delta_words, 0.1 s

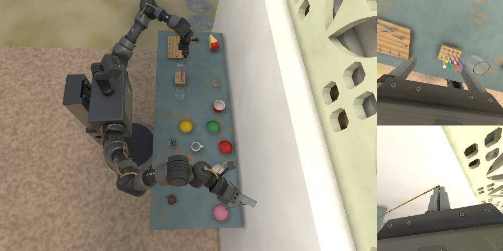R 274 768 31, 89 18 -43, 1 -92 -38, 3. L 53 1202 1030, 0 100 0, 9 0 -100, 110. Base. Camera 2248, 7 92 38, 100 -7 0

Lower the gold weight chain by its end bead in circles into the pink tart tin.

R right 7 down 13 near 23 cw 2 open 1 L right 0 B500500500
